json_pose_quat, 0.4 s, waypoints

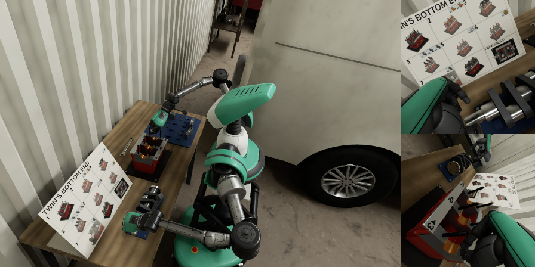R 480 -120 169, 38 0 -93, -1 100 0, 0, tips 14 37 124, 18 48 125, 7 44 68, -10 42 61, -22 40 55. L 359 415 96, 0 -25 -97, -100 1 0, 25, tips 15 -19 125, 15 -74 125, 7 -43 74, -10 -40 66, -21 -39 59. Base. Camera 96 935 1112, 9 -77 -63, -96 -23 14
{"right": {"position": [0.480, -0.120, 0.169], "rotation": [0.192, -0.004, 0.981, 0.000], "gripper": 0.000, "thumb": [0.014, 0.037, 0.124], "index": [0.018, 0.048, 0.125], "middle": [0.007, 0.044, 0.068], "ring": [-0.010, 0.042, 0.061], "little": [-0.022, 0.040, 0.055]}, "left": {"position": [0.359, 0.415, 0.096], "rotation": [0.090, 0.697, -0.706, 0.089], "gripper": 0.025, "thumb": [0.015, -0.019, 0.125], "index": [0.015, -0.074, 0.125], "middle": [0.007, -0.043, 0.074], "ring": [-0.010, -0.040, 0.066], "little": [-0.021, -0.039, 0.059]}, "base": [0.000, 0.000, 0.000]}

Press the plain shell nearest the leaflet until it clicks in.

{"right": {"position": [0.479, -0.057, 0.193], "rotation": [0.192, -0.004, 0.981, -0.001], "thumb": [0.014, 0.040, 0.123], "index": [0.018, 0.049, 0.125], "little": [-0.021, 0.040, 0.055]}, "left": {"position": [0.359, 0.414, 0.096], "thumb": [0.015, -0.019, 0.124], "middle": [0.006, -0.043, 0.074]}}
